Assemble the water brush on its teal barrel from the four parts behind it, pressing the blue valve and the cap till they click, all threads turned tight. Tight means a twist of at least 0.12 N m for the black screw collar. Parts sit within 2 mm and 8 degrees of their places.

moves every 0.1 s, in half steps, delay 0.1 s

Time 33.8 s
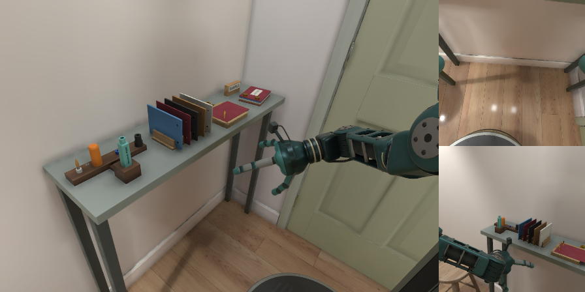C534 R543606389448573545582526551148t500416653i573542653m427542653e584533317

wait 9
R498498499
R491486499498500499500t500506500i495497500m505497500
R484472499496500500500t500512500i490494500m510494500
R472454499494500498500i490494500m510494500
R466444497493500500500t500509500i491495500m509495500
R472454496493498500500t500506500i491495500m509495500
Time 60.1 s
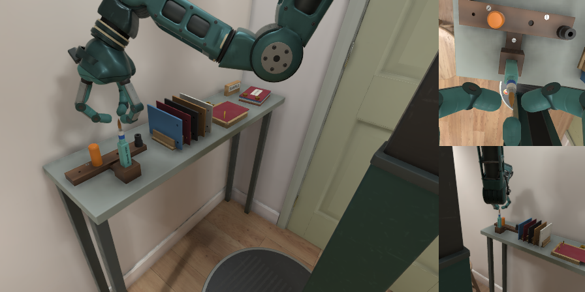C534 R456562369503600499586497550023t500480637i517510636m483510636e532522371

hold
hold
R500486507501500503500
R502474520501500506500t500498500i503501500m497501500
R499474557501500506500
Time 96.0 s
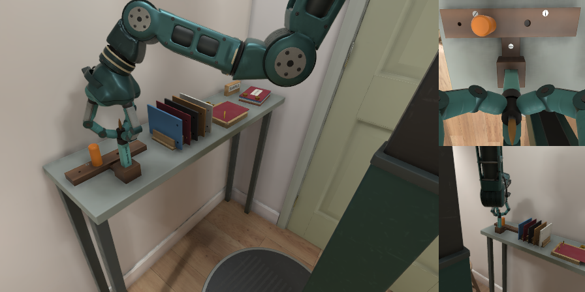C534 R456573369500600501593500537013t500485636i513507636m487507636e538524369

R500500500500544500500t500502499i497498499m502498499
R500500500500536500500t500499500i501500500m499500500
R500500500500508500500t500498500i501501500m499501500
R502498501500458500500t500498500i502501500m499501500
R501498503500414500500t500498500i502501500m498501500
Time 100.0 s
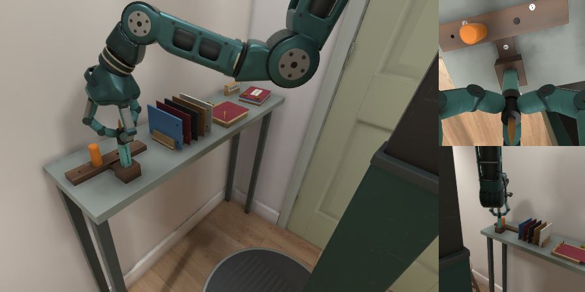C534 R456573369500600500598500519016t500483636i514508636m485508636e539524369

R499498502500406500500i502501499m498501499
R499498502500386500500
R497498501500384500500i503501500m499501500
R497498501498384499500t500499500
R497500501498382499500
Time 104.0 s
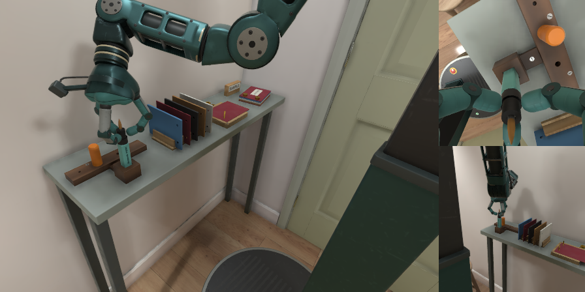C534 R456573369500600501489499599022t500480636i517510636m483510636e519517374

R500500500498478499500t500505500
R501502503500540500500t500504500i496498500m504498500
R501504503500588500500t500499500i499499500m499500500
R502504501500612500500t500503497i494497496m506496495
R502502501500618500500t500508494i488493491m512493490
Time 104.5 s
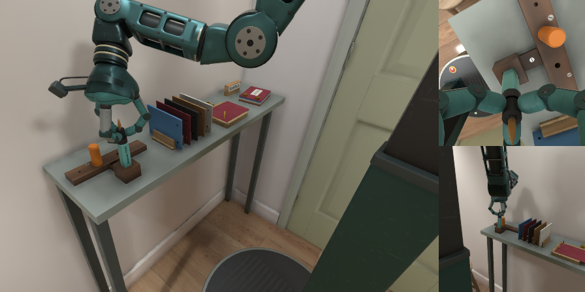C534 R456573369501600500526500597015t500484636i513508636m486508636e525519374

R502502501502618501500t500513491i484491487m517490486
R500500500502610501500m516491488
R500498500499570502500t500509495i490494492m512493492
R498498499499528502500t500508495i490494493m511493493
Ri490494492m512493492
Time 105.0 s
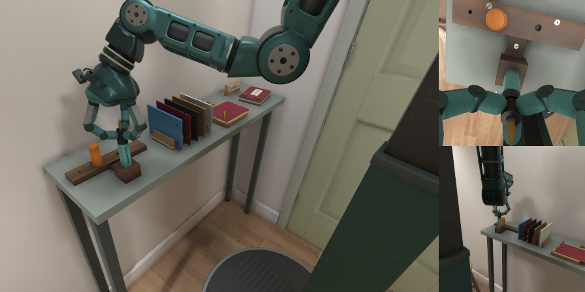C534 R456573369500600500584500555012t500485636i512507635m487507635e535523370

Rt500510493i488493490m513492490
R500500500500502500500t500512492i486491488m516491488
R500500500500512500500
R500500500500522500500
R500500500500528500500
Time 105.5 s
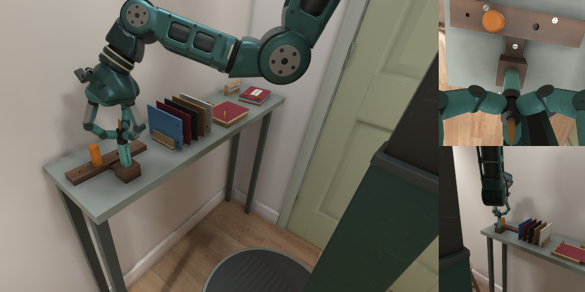C534 R456573369501600500587499548012t500485636i512507635m487507636e536523370

R500500500502528501500
R499500502502518501500
hold
hold
R499500502500524500500t500509494i489493491m512492491
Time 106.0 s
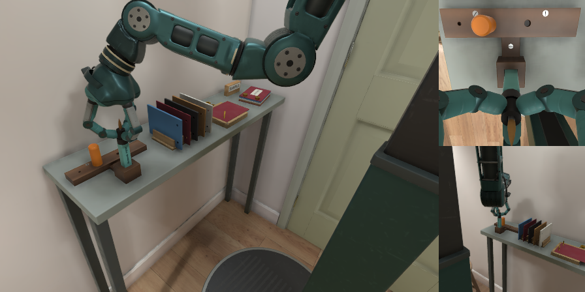C534 R456573369500600501593499537012t500485636i512507635m487507636e537524369

R500500500500544500500t500503498i496497497m505497497
R500500500499538502500t500499500i501500500m499500500
R500498500499512502500t500499500
R500498500500460500500t500498500i502501500m498501500
R500498500501414498500t500498500i502501500m498501500
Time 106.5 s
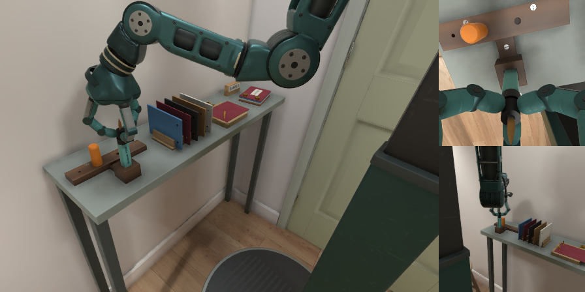C534 R456573369500600500596500527016t500483636i514508636m486508636e538524369

R499498502501390498500t500497499i503502499m497502499
R497498501498384499500i502501500m498501500
R497500501498382499500t500499500i502501500
R497500501498384499500
R498500499498384499500t500500501i501501501m499500500
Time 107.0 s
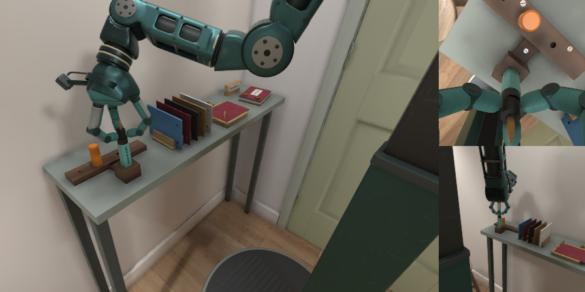C534 R456573369500600501528499596022t500480636i516509636m483510636e525520373

R498498499498392499500t500503501i499499501m502499501
R499498497498428499500t500505500i497498501m504498500
R500500500500478500500t500505500i496498500
R502504501500540500500t500505500i496497500m505497500
R502504501500588500500t500499500i496497500m500500499
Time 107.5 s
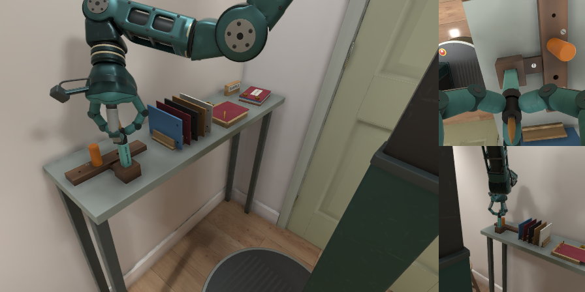C534 R456573369500600500487500599015t500485637i514508637m486508637e518516375

R502504501500612500500t500501498i497498498m504498497
R502502501502616501500t500506494i491495492m510494492
R502502501502618501500t500512491i486492487m516491487
R500500500501612503500t500513491i485491487m517490487
R500498500500574504500m516491488
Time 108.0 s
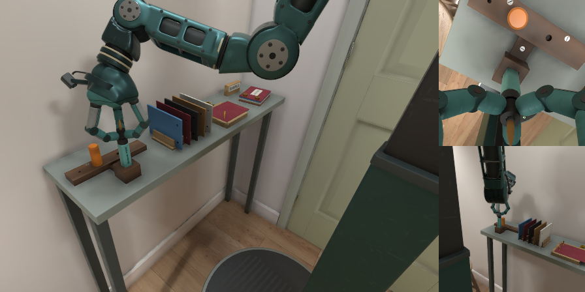C534 R456573369501600501576499565013t500484635i512507635m487508636e534523371

Ri486492489
R498500499500506500500
Rt500513491m516490487
hold
R498500499500504500500
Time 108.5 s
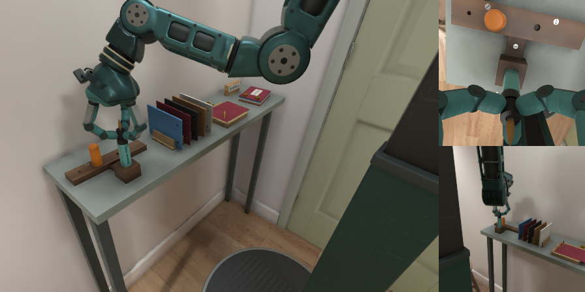C534 R456573369501600500583499555013t500484636i512507635m487508636e535523370

R500500500500512500500
R500500500500522500500
R500500500500528500500
R497500501500528500500
R497500501500520500500i486491488m515490487
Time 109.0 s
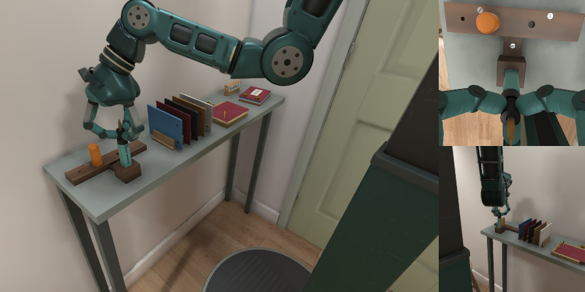C534 R456573369501600500591499541012t500485636i512507635m487507636e537524370

Ri486491488m515490487
Ri486491488m515490487
Ri486491488m515490487
R499500502502504501500i486491488m515490487
R499500502502514501500i486491488m515489487
R499500502500524500500i486491488m515489487
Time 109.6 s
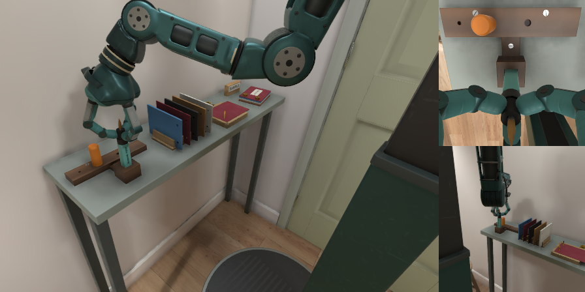C534 R456573369500600501593499537012t500485636i512507635m487507636e538524369

R499500502499530502500i486490488m515489487
R499500502499528502500i486490488m515489487
R499500502500520500500i486490488m515489487
Ri486490488m515489487
Ri486490488m515489486
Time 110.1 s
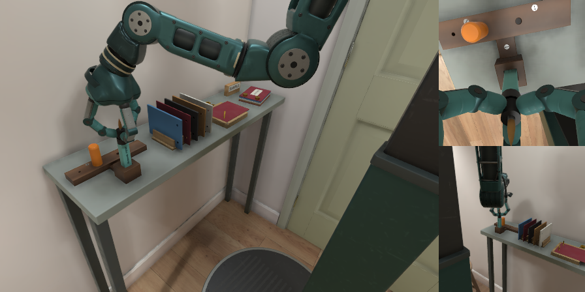C534 R456573369500600500598500519013t500485636i512507636m487508636e539524369

Ri486490488m515489486
Rt500510493i489492491m512491490
Rt500503498i496497497m504497497
Rt500499500i501500500m500500501
Rt500498500m499501500
Rt500498500i502501500m499501500
Rt500498499i503501500m498501499
Rt500495499i506503500m495503499
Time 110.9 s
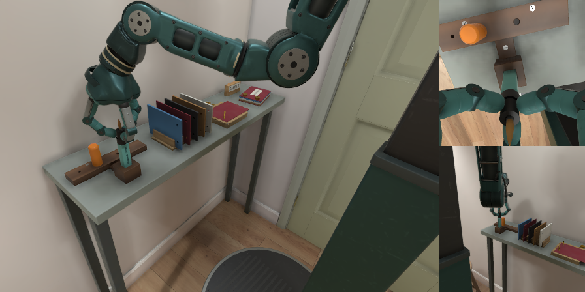C534 R456573369500600500598500518017t500482636i513508636m485509636e539524369

Rt500495500i506503501m494503500
hold
R501500498t500499501m498501501
R501498498
R500484500
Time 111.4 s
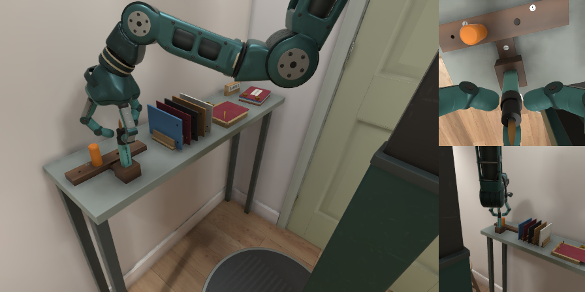C534 R456573369500600500598500517029t500477636i519511636m480512636e539524369

R497466501t500498500i502501500m499501500
R489438502
R473422504i502501500
R439440513
R412480520
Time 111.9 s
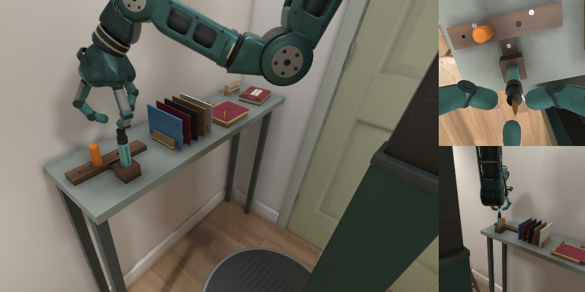C534 R452560370500600500598500517032t500475636i521512636m479512637e530522369

R412534520
R434572515
R467590507
R491584504
R503562499
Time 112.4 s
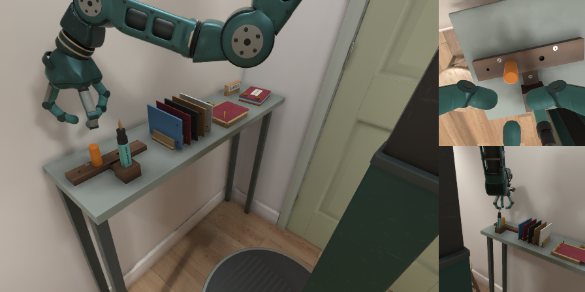C534 R436573374501600500598499517032t500475636i521512637m479512637e519517371

R503540499
R500518500
R500508500
hold
hold
